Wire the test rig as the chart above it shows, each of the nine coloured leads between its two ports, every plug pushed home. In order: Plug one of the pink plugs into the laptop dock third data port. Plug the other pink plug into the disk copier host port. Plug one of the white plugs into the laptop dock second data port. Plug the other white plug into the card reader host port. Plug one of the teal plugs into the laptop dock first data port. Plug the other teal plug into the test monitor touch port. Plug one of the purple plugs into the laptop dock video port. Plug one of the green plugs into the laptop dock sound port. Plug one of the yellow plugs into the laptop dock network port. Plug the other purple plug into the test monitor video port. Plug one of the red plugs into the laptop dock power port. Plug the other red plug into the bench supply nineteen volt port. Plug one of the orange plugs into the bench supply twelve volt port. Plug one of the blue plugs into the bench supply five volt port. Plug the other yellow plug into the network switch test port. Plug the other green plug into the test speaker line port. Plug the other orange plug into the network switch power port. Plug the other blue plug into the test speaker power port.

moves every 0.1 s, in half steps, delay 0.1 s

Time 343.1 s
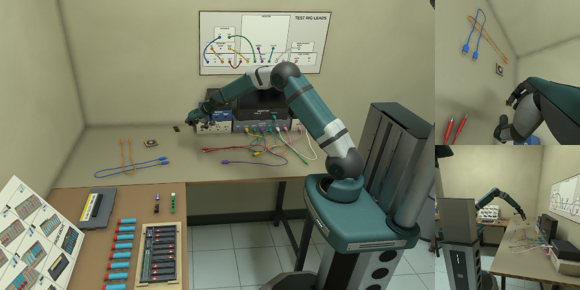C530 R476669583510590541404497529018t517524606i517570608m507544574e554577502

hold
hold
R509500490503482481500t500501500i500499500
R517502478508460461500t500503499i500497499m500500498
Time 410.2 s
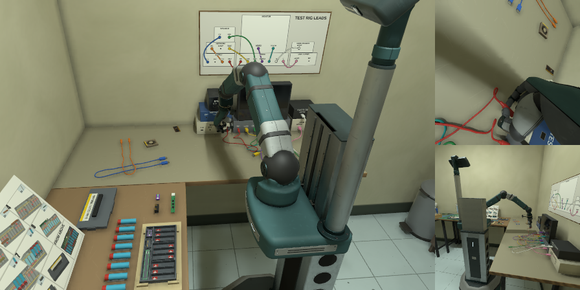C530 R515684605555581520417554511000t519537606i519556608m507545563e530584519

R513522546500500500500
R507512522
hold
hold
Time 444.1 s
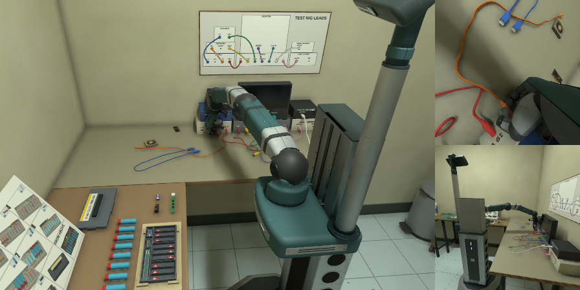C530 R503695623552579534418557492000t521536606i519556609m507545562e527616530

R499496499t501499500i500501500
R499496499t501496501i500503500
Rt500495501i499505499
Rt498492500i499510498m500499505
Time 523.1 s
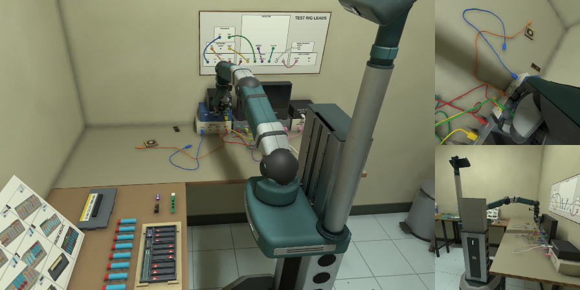C530 R512664618557581515418557506000t517535606i519553608m507546563e527598526

hold
hold
hold
R499498499
hold
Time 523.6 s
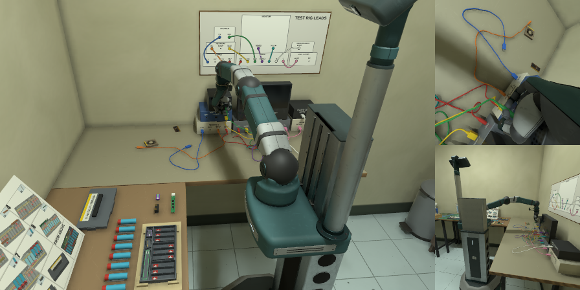C530 R512663618557581515418557506000t517535606i519553608m507546563e527598526

hold
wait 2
R499500504
R498502506
R499502507
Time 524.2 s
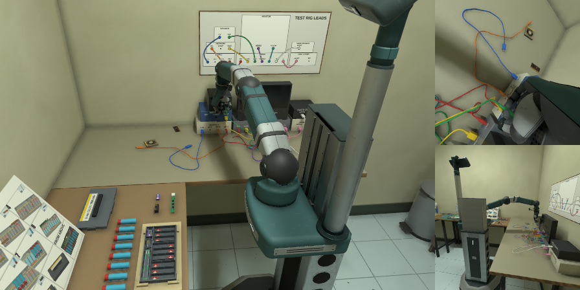C530 R512663618557581515418557506000t517535606i519553608m507546563e527598526

R499500507
R499498507
R499500507
R500500506
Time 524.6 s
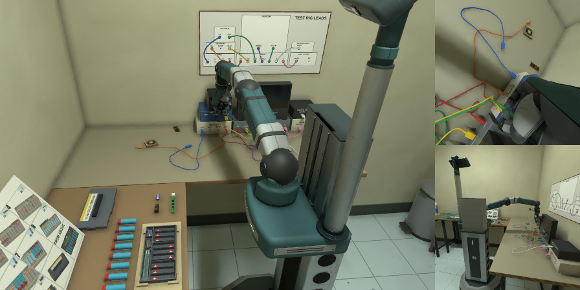C530 R512663620557581515418557506000t517535606i519553608m507546563e527602528

R500498506t500506498i503490492
Rt500508497i503488490
Rt500510496i503487489
R499498504t500512495i504486488
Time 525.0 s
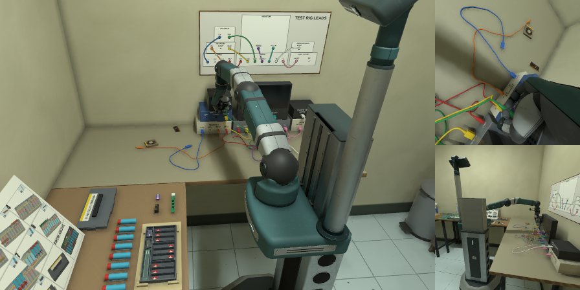C530 R511664620557581515418557506000t518534606i519553608m507546563e527604528

Rt500513494i504484487
Rt500515493i504483486
hold
R501496501503494500500
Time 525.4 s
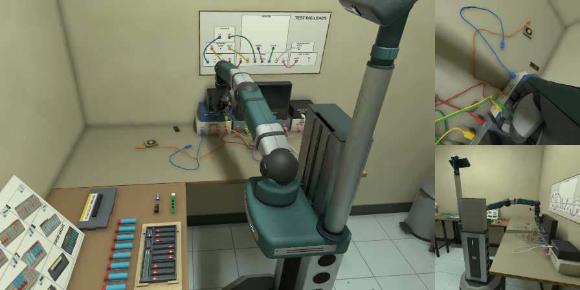C530 R511664620557581515418557506000t518535606i519553608m507546563e527604529

R501494499504486498500
R501490496505476497500
R498488496505472497500
R499488499505476497500
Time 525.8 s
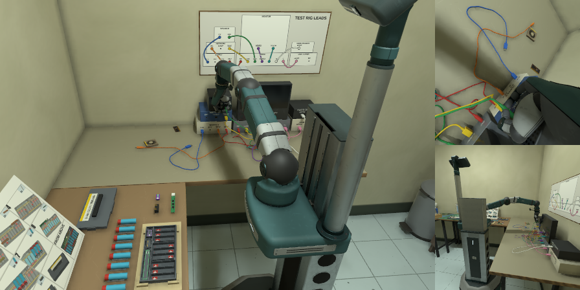C530 R512663620556580522418558500000t518535606i519553608m507546563e527599527

R497492503504486498500
R496494507
R496496510
R496496510500498500500
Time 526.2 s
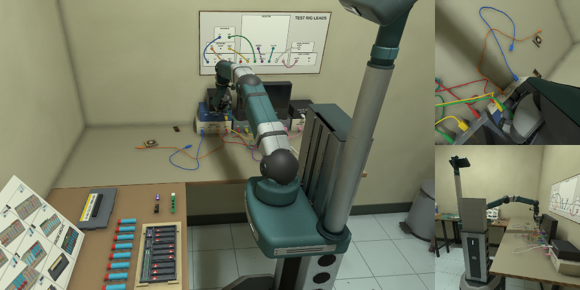C530 R512662621554578530420559492000t517535607i519553608m507546563e527596525

R496498510
R497498513
R497498516
R497498516
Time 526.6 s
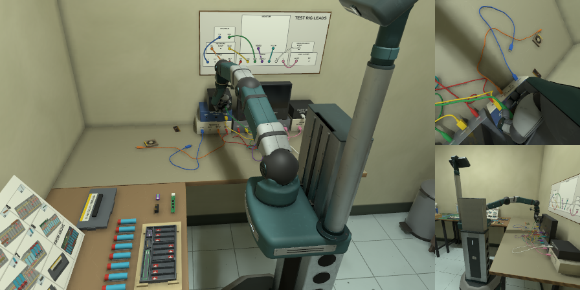C530 R511662622554578530420559491000t518535607i519553608m507546563e527599527

R498498514
R498498511
hold
Rt501517490i503485489
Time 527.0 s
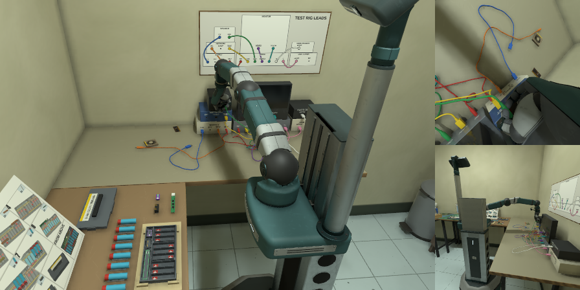C530 R511662623554578530420559491000t519535607i519553608m507546563e527603528

hold
R499498507t501516491i503486490
R500500503t500513492i503487491
R500500497t500510495i502491494
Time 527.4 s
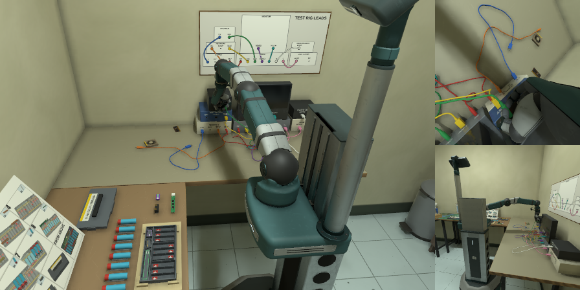C530 R511662624554578530420559491000t520535606i519553608m507546563e527603528

Rt500503498i501496498
Rt500499500i500501500
Rt500497500i500503500
Rt500495500i500505499
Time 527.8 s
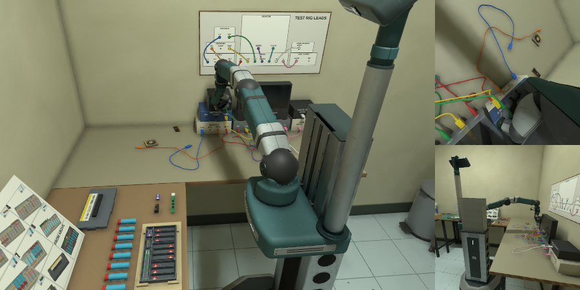C530 R511661623554578530420559491000t519534606i519554609m507546563e527601527

Rt499492500i499512499m500499505
R501500499t499492501i499510499m500499506
Rt499499500i499506500m499500506
R499496499t499503500m499500506
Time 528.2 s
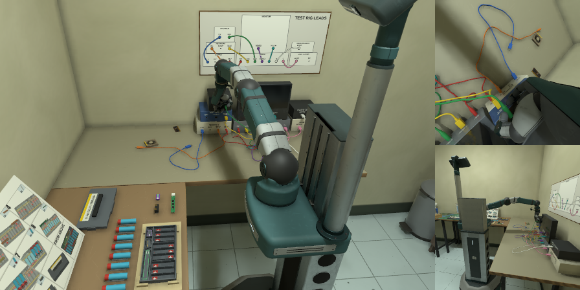C530 R511662623554578530420559491013t519526606i518564608m507545566e527601527

R490484494m500499505
R482470481503500503500t499496500i499505500m500499504
R491468465510514506500t499495500
R504472450518530513500m500500501
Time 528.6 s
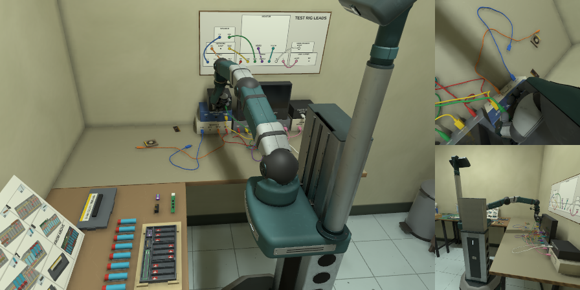C530 R509659622554578531419559492012t517528606i518566608m506544573e526597526

R516478439522544520500m500500501
R521482431526550525500
R525486426527554529500
R527488425528556535500
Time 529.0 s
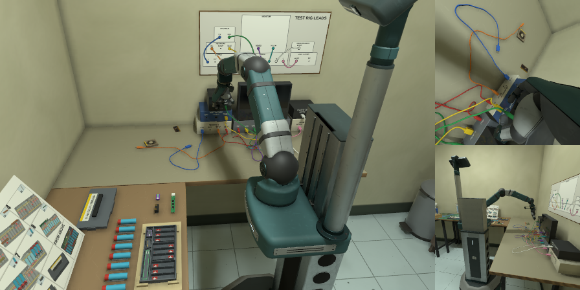C530 R512654611552580529415547523018t517524606i517570608m506544574e531573510

R527488425528554538500
R527488425527552539500
R527490430522546538500
R523492443518538534500
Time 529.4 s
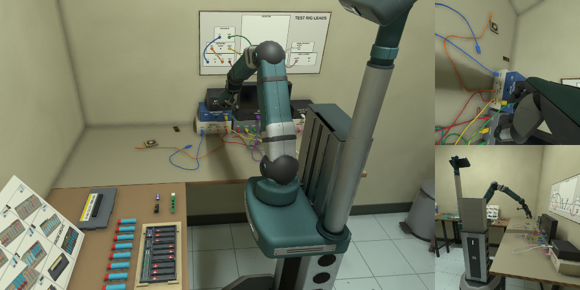C530 R517651595541587528423516562018t517524606i517570608m506544574e537558490

R516496464511524523500
R507498483
R503500497501502501500
hold
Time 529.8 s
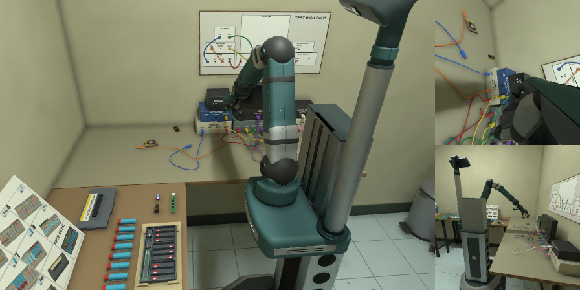C530 R520650587530591529435497576018t517524606i517570608m506544574e540553480

hold
hold
B504500500
B515500500
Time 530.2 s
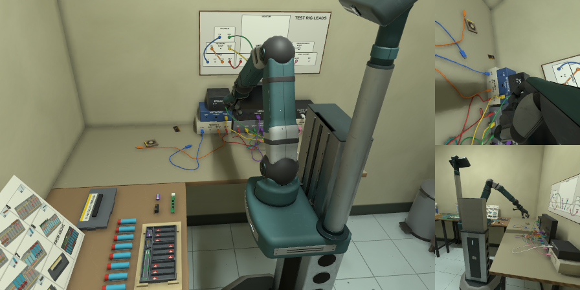C530 R520650587531590530435497576018t517524606i517570608m506544574e540553480

B530500501
B544500501
B555500501
B560500501
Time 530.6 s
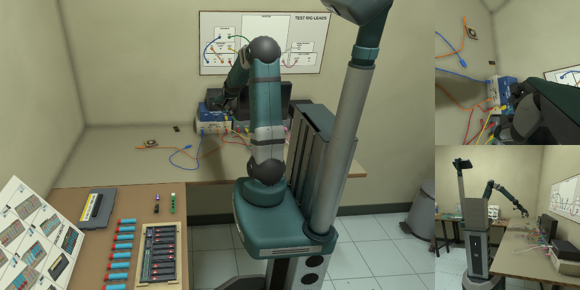C530 R506650586530591530435497576018t517524606i517570608m506544574e530553479

B558500501
B551500501
B541500501
B526500501
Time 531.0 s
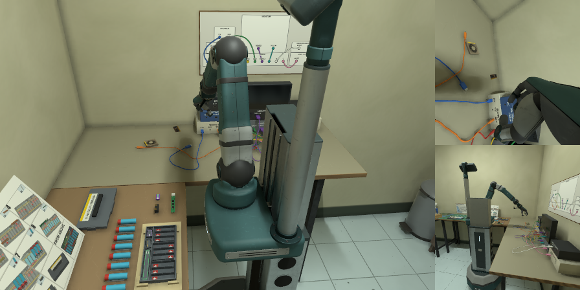C530 R483650583531590530435497576018t517524606i517570608m506544574e506553476

hold
hold
hold
hold
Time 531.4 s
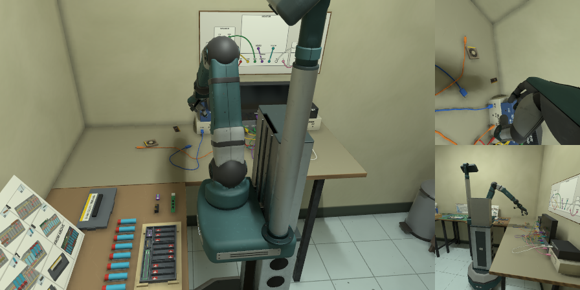C530 R479650583530591530435497576018t517524606i517570608m506544574e500553476

hold
hold
R476510500495500503500t500498500i500502500
R446520500491500508500t498489506i498513508
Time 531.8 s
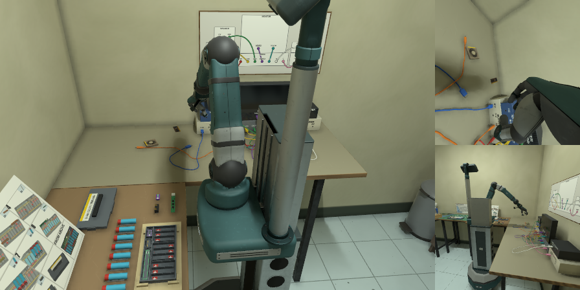C530 R479650583530591530435497576018t517524606i517570608m506544574e500553476

R418532499485500511500t498485513i499514513
R405536499481502513500t498485513
R395540498479502511500t498491508i500506506
R392540498479502511500t500497503i500503502
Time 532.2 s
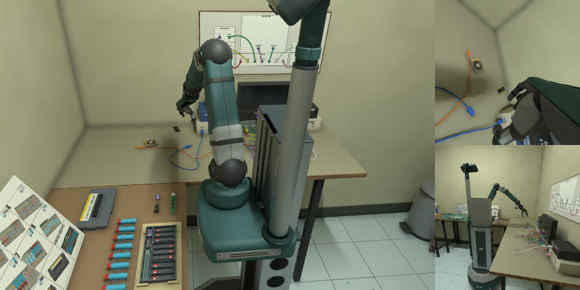C530 R462657582524595518435501576041t515508619i516585620m506544574e495556482

R391540497479504511500
R389538495479506508500t501500500
R389538495479506508500
R389538495481506507500
